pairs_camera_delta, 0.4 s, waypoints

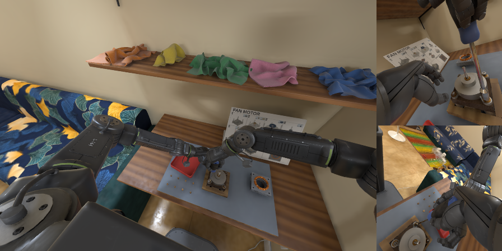R 110 180 539, 7 74 66, -100 4 6, 20, tips 12 22 104, 21 53 105, 5 56 105, -8 36 46, -18 35 43. L 107 195 672, 42 75 51, -87 50 -2, 26, tips 12 -20 104, 20 -59 106, 5 -58 105, -8 -34 55, -18 -33 50. Base. Camera 753, 0 -70 -71

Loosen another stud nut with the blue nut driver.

R: position x=-1 y=-1 z=-2 rotation rx=-0.3 ry=-19.0 rz=-17.6 grip=-15 thumb thumb_x=+0 thumb_y=+10 thumb_z=-3 index index_x=-1 index_y=-5 index_z=-1 middle middle_x=+1 middle_y=-5 middle_z=-1 ring ring_x=+0 ring_y=-1 ring_z=+0 little little_x=+0 little_y=+0 little_z=+0 | L: position x=+0 y=+0 z=+0 grip=+1 thumb thumb_x=+0 thumb_y=+0 thumb_z=+0 index index_x=+0 index_y=+0 index_z=-1 middle middle_x=+0 middle_y=+0 middle_z=+0 ring ring_x=+0 ring_y=+0 ring_z=-1 little little_x=+0 little_y=+0 little_z=-1 | base forward=+0 left=+0 turn_left=+0.0
